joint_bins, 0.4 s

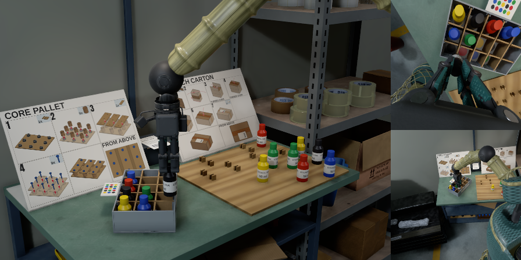R joints 130 -11 11 84 -2 -46 -5, 834 -12 174, -1 0 -100, 36 -93 0, 19. Torso joints 731. Base. Camera 368 1042 670, 33 -88 -33, -94 -35 0

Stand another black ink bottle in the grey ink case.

124 122 130 120 130 125 133 33 128 128 128 128
